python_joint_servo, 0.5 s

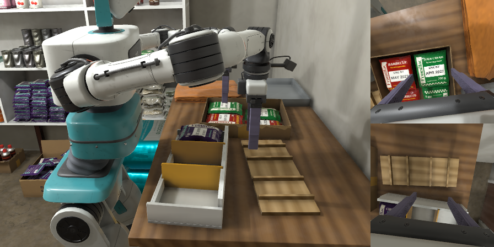R joints 109 30 -103 95 -73 86 70, 469 -120 168, 0 0 -100, -12 -99 0, 102. L joints 79 70 -76 94 87 -95 16, 452 425 100, -1 -1 -100, 14 99 -1, 123. Torso joints 349. Base. Camera 307 -918 560, -2 91 -40, 100 1 -3
right.servo_j([1.908, 0.519, -1.791, 1.655, -1.283, 1.499, 1.218])
right.gripper.move(0.102)
left.servo_j([1.382, 1.230, -1.318, 1.648, 1.521, -1.653, 0.271])
left.gripper.move(0.123)
torso.move(0.349)
base.move(0.000, 0.000, 0.000)

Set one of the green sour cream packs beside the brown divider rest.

left.servo_j([1.312, 1.220, -1.340, 1.642, 1.489, -1.567, 0.274])
